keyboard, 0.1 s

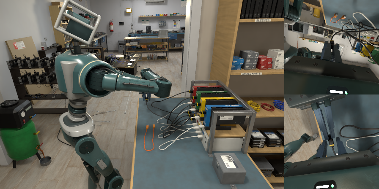R 19 546 1205, 0 98 22, 100 0 2, 30. L 17 547 1232, 1 21 -98, 100 1 1, 7. Base. Camera 1514, -1 39 92, 100 3 0

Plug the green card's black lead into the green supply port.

R> i2 L> q2 j10 x7
